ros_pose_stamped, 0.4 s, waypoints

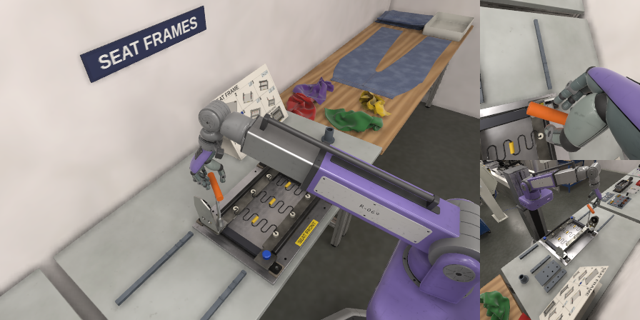R 658 148 300, -30 -26 -92, 69 61 -39, 35, tips 15 23 122, 21 73 123, 4 72 123, -13 73 119, -27 75 108. Base. Camera 166 605 999, 47 -56 -68, -79 -61 -4
pose: {position: {x: 0.6585, y: 0.1483, z: 0.3004}, orientation: {x: -0.404, y: -0.892, z: 0.182, w: 0.085}}
gripper: {position: 0.0346}
thumb: {thumb_x: 0.0145, thumb_y: 0.0228, thumb_z: 0.1220}
index: {index_x: 0.0211, index_y: 0.0726, index_z: 0.1232}
middle: {middle_x: 0.0037, middle_y: 0.0723, middle_z: 0.1228}
ring: {ring_x: -0.0127, ring_y: 0.0731, ring_z: 0.1192}
little: {little_x: -0.0274, little_y: 0.0749, little_z: 0.1076}
base: {forward: 0.0000, left: 0.0000, turn_left: 0.000}

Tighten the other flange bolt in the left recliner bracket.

pose: {position: {x: 0.6605, y: 0.1401, z: 0.2619}, orientation: {x: -0.315, y: -0.940, z: 0.126, w: 0.045}}
thumb: {thumb_x: 0.0143, thumb_y: 0.0224, thumb_z: 0.1219}
index: {index_x: 0.0211, index_y: 0.0729, index_z: 0.1226}
ring: {ring_x: -0.0126, ring_y: 0.0726, ring_z: 0.1191}
little: {little_x: -0.0279, little_y: 0.0750, little_z: 0.1080}
base: {forward: -0.0002, left: 0.0000, turn_left: 0.000}
